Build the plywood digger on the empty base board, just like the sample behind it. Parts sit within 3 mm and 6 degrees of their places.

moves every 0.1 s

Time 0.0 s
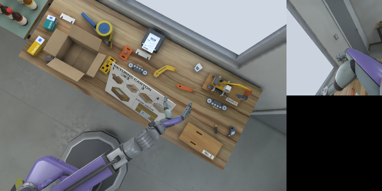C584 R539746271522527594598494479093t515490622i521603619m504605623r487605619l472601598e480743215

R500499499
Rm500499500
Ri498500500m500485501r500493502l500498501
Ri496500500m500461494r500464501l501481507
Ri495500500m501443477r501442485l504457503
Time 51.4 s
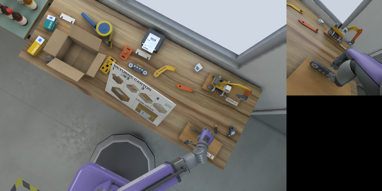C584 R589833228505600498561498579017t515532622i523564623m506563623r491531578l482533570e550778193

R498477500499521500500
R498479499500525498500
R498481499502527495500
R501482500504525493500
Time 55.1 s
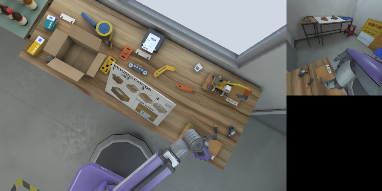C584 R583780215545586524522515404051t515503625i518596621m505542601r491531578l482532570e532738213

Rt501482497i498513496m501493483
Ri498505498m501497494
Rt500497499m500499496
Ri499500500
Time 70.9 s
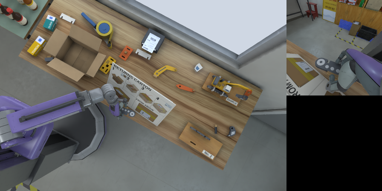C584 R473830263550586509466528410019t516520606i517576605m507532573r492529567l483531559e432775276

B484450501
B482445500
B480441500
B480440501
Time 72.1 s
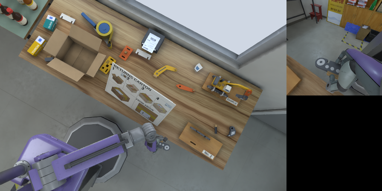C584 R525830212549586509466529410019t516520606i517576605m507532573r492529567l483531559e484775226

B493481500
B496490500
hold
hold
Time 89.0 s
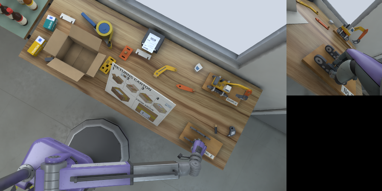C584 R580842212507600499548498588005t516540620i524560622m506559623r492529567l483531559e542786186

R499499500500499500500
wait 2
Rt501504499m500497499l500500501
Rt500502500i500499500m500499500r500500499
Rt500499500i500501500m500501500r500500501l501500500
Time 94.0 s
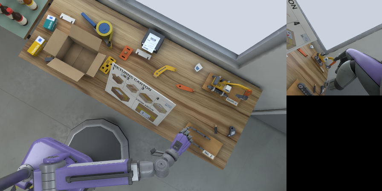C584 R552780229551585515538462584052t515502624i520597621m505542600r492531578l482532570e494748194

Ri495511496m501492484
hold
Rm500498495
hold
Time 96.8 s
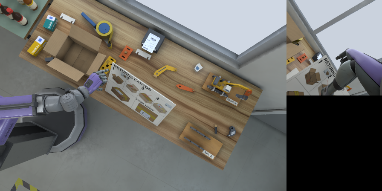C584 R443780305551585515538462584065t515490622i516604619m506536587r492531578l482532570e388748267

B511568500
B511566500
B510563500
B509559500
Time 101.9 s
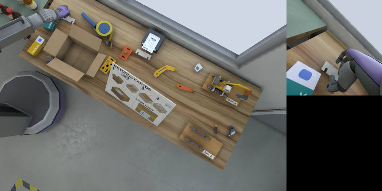C584 R364851425498600497544504590022t516519606i516577605m506536587r492531579l482532571e337793384

R499502500
R499504499
R499505499
R499505499
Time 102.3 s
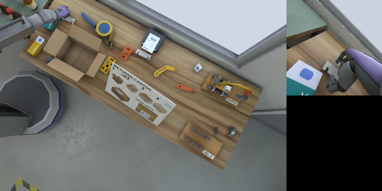C584 R364853424498600497544504590022t516519606i516577605m506536587r492531579l482532571e337794384

R499504500501501500500
R500504500
R500504499
R500503499
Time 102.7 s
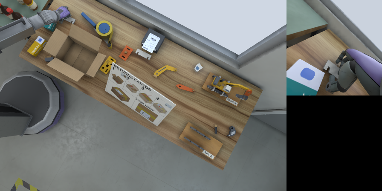C584 R364855425498600497545503589022t516519606i516577605m506536587r492531579l482532571e337796384

R499502499
R499502500
R500502500
R500502500
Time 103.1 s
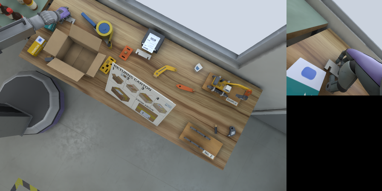C584 R364856425498600497545503589022t516519606i516576605m506536587r492531579l482532571e337797384

R500502499
R500499499
Ri500501501
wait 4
Rt501502499i500497500
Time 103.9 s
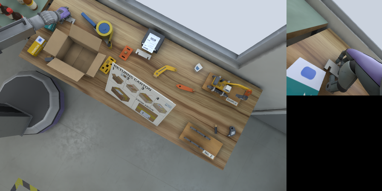C584 R364856425498600497545503589022t516519606i517577605m506536587r492531579l482532571e337797384

R499500499t501504498i500495500
R499501499
Rt501504499i501495500
Rt501505500i501495500
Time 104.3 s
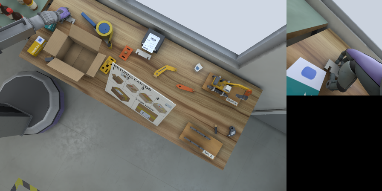C584 R364856425499600498545503589015t517524604i517572605m506536587r492531579l482532571e337797384

Ri501495500
R500501499t500499500i500499500
Rt499501499i500497499m500500497r500499497l501500498
Rt499503499i500496498m500498496r500499496l502499496
Rt500504499i500495499m500498496r500499496
Rm500498496r500499496l502499496
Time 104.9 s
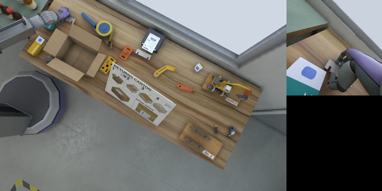C584 R364857425498600498545503589012t517525604i517570605m506534583r492530575l483531567e337798384

Rm500498496r500499496l501499496
Rm500499496r500499496l501499496
R500499499m500499496r500499496l501500497
R500496499m500499496r500499496l501500498
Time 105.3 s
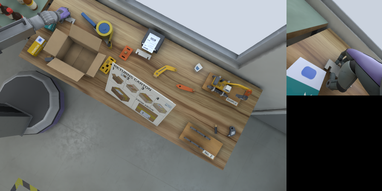C584 R364856424498600497545503589011t517525604i517570605m506533578r492529571l484530562e337797384

R500492500m500499496r500499496l500500498
R499489500
R499487500
R500484499500500499500m500501498r500500497l500501499
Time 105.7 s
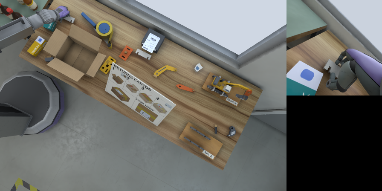C584 R364852425498600497545503589011t517525604i517570605m506532575r492528568l483530560e337794384

R501478498502502497500
R501469496506506494500
R501461493509509490500
R502456490512510488500
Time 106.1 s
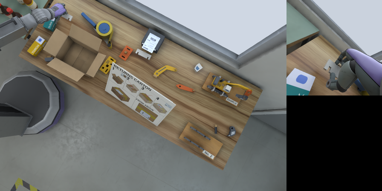C584 R365839423509599506552490585011t517525604i517570605m506533573r492528566l483531559e331786380

R503454488514511486500r499501498
R504454486515511486500
R505453485515511487500
R506452484515511488500
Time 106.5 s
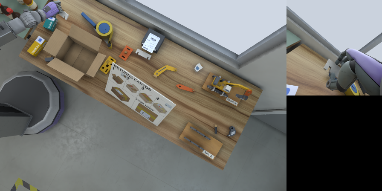C584 R367819418529593524560463571011t517525604i517570605m506533573r492529566l483531558e321778370

R507452483514511489500
R509452482513510491500
R510451481513509493500
R511451480511508495500
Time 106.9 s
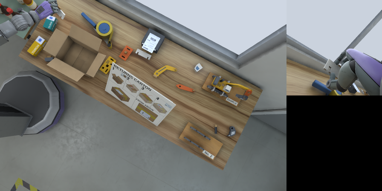C584 R371799411543583535564444554011t517525604i517570605m506533573r492529566l483531558e315770362

R512450480509508497500
R513449479507509500500
R514450478505510503500
R514451478503512506500
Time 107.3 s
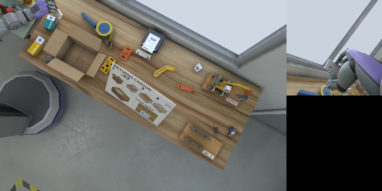C584 R377778403546581536571442540011t517525604i517570605m506533573r492529566l483531558e315756357

R514453478502514506500
R513456479502515505500
R511463483502513503500
R508473488503510501500
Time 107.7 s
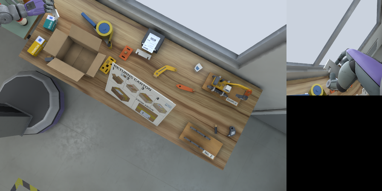C584 R382761395547583530581446523011t517525604i517570605m506533573r492529566l483531558e317739356

R504485493502506500500
R501493496
R500498499
R500500500500500499500
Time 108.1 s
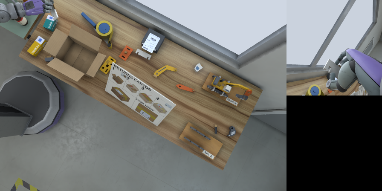C584 R383758394548583530582446520011t517525604i517570605m506533573r492529566l483531558e317736356

R500500500
hold
hold
B500498500
B499494500
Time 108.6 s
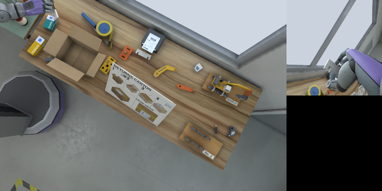C584 R383758394549582530581445520011t517525604i517570605m506533573r492529566l483531558e317737356

B498489500
B497484500
B497480500
B496476499
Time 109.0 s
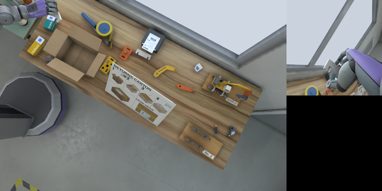C584 R388758390549582530581445520011t517525604i517570605m506533573r492529566l483531558e322737352

B495472499
B494468500
B493463500
B493459499
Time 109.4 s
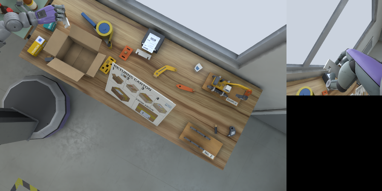C584 R399758382549582530581445520011t517525604i517570605m506533573r492529566l483531558e333737344

B493456499
B492453499
B491450499
B490446499
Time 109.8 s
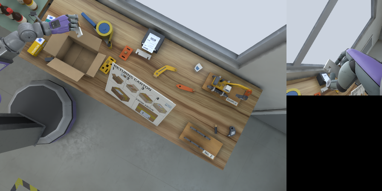C584 R416758369549582530581445519011t517525604i517570605m506533573r492529566l483531558e350737332

B490442500
B490440500
B489437499
Rt501504498i501497499l501500501 B488434499
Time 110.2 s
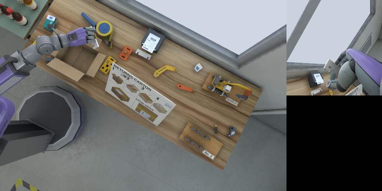C584 R437758354549582529581445519011t517525604i517570605m506533573r492529566l483531558e371737316

B488432499
B488430499
B487429499
B487427499
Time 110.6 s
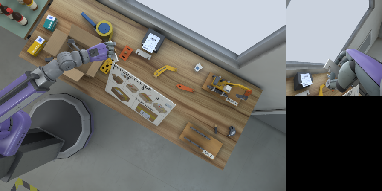C584 R462758336549582529581445519011t518525604i518570605m506533573r492529566l483531559e395737298

B487426499
B487426499
B487426499
B487425499
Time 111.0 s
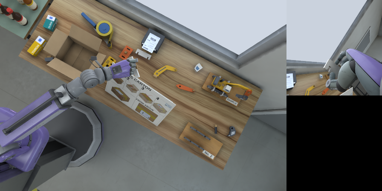C584 R488758316549582529581445519011t518525604i518570605m506533573r492529566l483531559e422737279

B487424499
B487423499
B487425499
B487427499
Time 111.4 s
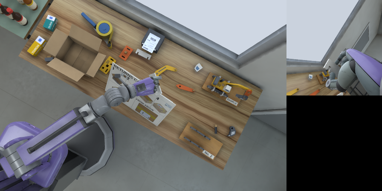C584 R516758296549582529582445518011t518525604i518570605m506533573r492529566l483531559e449737259

B487427499
B487428499
B487428499
B488432499
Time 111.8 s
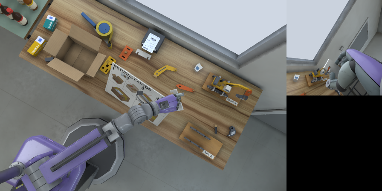C584 R541758276549582529582445518011t518525604i518570605m506533573r492529566l483531559e474737240

B488433499
B489436499
B489438499
B490442499
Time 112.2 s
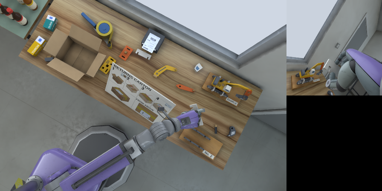C584 R564758259549582529582445518011t518525604i518570605m506533573r492529566l483531559e497737222

B490444499
B491447499
B491450499
B492454499
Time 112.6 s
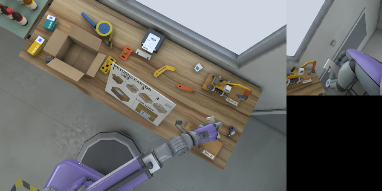C584 R583758244549582529582445518011t518525604i518570605m506533573r492529566l483531559e516737208

B493458499
B493461500
B494465500
B495469500
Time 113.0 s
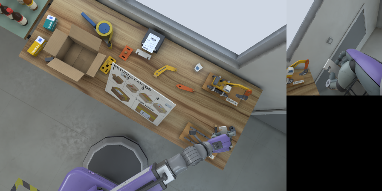C584 R597758233549582529582445518011t518525604i518570605m506533573r492529566l483531559e530737197

B495473499
B496478499
B497482500
B498486500
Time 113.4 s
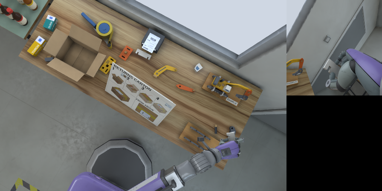C584 R605758227549582529582445517011t518525604i518570605m506533573r492529566l483531559e538737191

B498491500
B499496500
hold
hold
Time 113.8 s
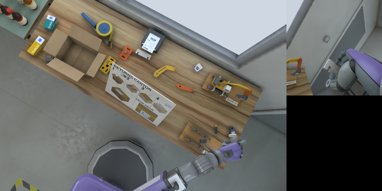C584 R607758226549582529582445517011t518525604i518570605m506533573r492529566l483531559e540737190

hold
hold
R501506497500502501500
R503514495501504502500
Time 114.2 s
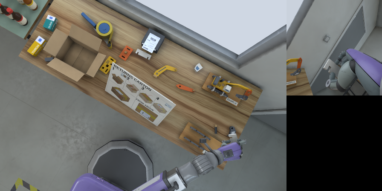C584 R607759225549582528582445517011t518525604i518570605m506533573r492529566l483531559e540737190

R504526492503507503500
R506535489505509502500
R507543486507511501500
R507545485507511500500
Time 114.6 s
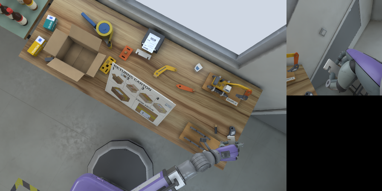C584 R610773221550582528585447503011t518525604i518570605m506533573r492529566l483531559e540748190

R507547485507511500500
R508548485506511501500
R508549485505511503500
R508547485504511505500
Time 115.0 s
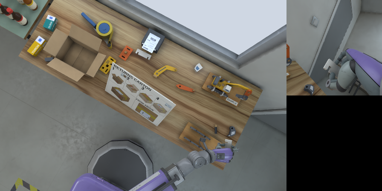C584 R613794215553580527585449485011t518525604i518570605m506533573r492529566l483531559e542765189

R508546486502512507500
R508545487500512509500
R507542489499512511500
R507538490498512513500
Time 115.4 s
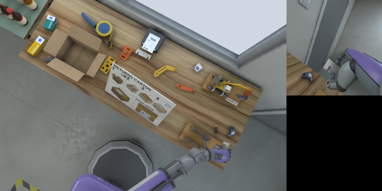C584 R616813210547586520586459470011t518525604i518570605m506533573r492529566l483531559e547777192

R507534492496511514500
R506532492496510515500
R506529493496509516500
R506528494496509517500
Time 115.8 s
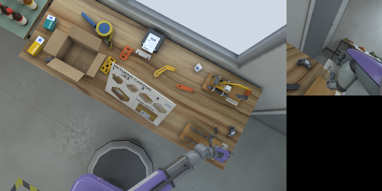C584 R619827206531595509588476459011t518525604i518570605m506533573r492529566l483531559e557781197

R506526494497508517500
R506525494498506518500
R505525495498505518500
R504525496498505517500
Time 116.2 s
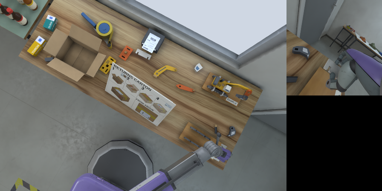C584 R620839204507600504587496451011t518525604i518570605m506533573r492529566l483531559e569784200

R504523497499505514500
R503519498499504511500
R501515499
R500511500500501502500
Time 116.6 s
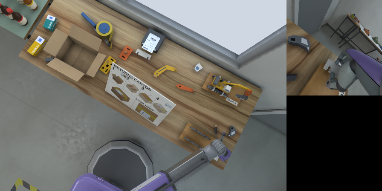C584 R621848203491600502584509446011t518525604i518570605m506533573r492529566l483531559e578789202

R499509499
R499507499t499503498i500497499
R500504500t500501500i500499500r500500499l501500500
Rt500499500i500501500r500500501l500500501
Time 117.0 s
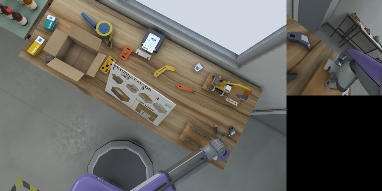C584 R621851203491600503583509446011t518525604i518570605m506533573r492529566l483531558e579792202

Rr499500500l500500501
Rt500499500i500501500r500500499l500500501
R499499499t500498500i500501500r500500499l501500500
Rt500497501i500503500m500500501r501500500l501500500
Rt499494502i499506500m500501507r500500503l500500504
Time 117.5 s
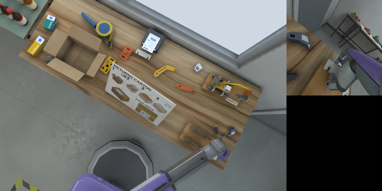C584 R621851203491600503583509446015t518523604i518572606m506533573r492529567l483531559e579792202

Ri499506500m500502510
Rm500503509r499500503l500501508
Rm500502507r500501503l500501505
Rt499499500r500501503l500502504
